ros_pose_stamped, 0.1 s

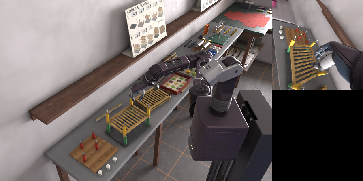R 347 -366 247, 3 1 -100, 100 5 3, 20, tips 12 23 105, 20 56 105, 6 56 105, -8 34 55, -18 33 50. Base. Camera 349 644 1090, 0 -79 -61, -100 -1 1
pose: {position: {x: 0.3467, y: -0.3657, z: 0.2474}, orientation: {x: 0.690, y: 0.724, z: 0.014, w: 0.005}}
gripper: {position: 0.0205}
thumb: {thumb_x: 0.0124, thumb_y: 0.0230, thumb_z: 0.1048}
index: {index_x: 0.0201, index_y: 0.0561, index_z: 0.1051}
middle: {middle_x: 0.0057, middle_y: 0.0561, middle_z: 0.1053}
ring: {ring_x: -0.0083, ring_y: 0.0342, ring_z: 0.0548}
little: {little_x: -0.0180, little_y: 0.0332, little_z: 0.0496}
base: {forward: 0.0000, left: 0.0000, turn_left: 0.000}

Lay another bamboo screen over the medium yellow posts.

pose: {position: {x: 0.3456, y: -0.3695, z: 0.2465}, orientation: {x: 0.690, y: 0.724, z: 0.015, w: 0.004}}
gripper: {position: 0.0201}
thumb: {thumb_x: 0.0125, thumb_y: 0.0228, thumb_z: 0.1048}
middle: {middle_x: 0.0057, middle_y: 0.0562, middle_z: 0.1053}
ring: {ring_x: -0.0083, ring_y: 0.0342, ring_z: 0.0549}
little: {little_x: -0.0174, little_y: 0.0334, little_z: 0.0490}
base: {forward: -0.0095, left: -0.0417, turn_left: -0.032}
